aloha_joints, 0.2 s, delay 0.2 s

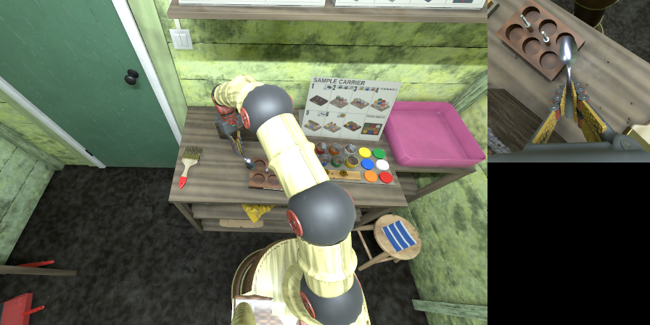R joints -25 38 31 61 -5 72 -11, 591 234 894, -31 -24 -92, -61 79 0, 10. Torso joints 244. Base. Head 2 60. Camera 48 198 1718, 50 1 -87, 3 -100 0
[-0.433, 0.668, 0.543, 1.063, -0.090, 1.254, -0.184, 0.08, 0.244, 0.000, 0.000, 0.000, 0.030, 1.040]

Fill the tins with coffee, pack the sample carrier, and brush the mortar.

[-0.350, 0.318, 0.704, 1.341, 0.014, 0.794, -0.383, 0.00, 0.244, 0.000, 0.000, 0.000, 0.030, 1.040]
